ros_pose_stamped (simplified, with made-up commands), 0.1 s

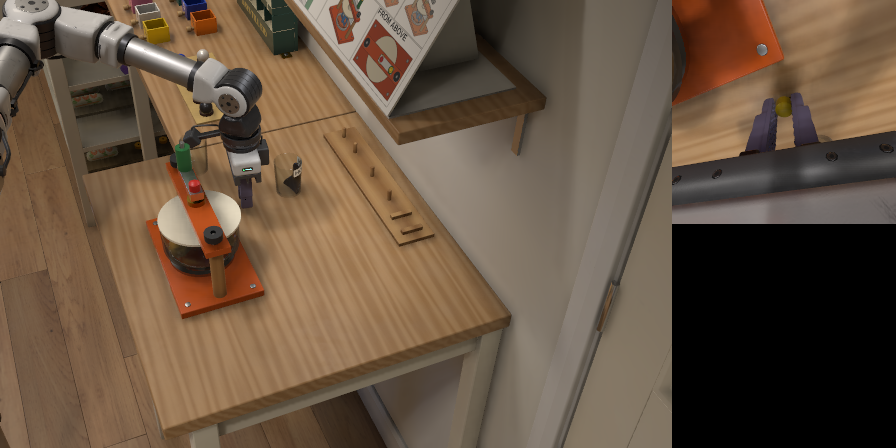R 677 105 26, 0 0 -100, 16 99 0, 17. Base. Camera 344 -1037 1028, 30 68 -67, 92 -40 2
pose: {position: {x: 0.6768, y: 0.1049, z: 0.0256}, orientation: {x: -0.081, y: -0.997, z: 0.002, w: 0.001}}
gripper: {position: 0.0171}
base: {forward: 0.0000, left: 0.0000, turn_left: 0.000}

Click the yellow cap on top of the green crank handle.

pose: {position: {x: 0.6718, y: 0.1046, z: 0.0676}, orientation: {x: -0.081, y: -0.997, z: 0.002, w: 0.001}}
gripper: {position: 0.0000}
base: {forward: 0.0001, left: 0.0001, turn_left: 0.000}
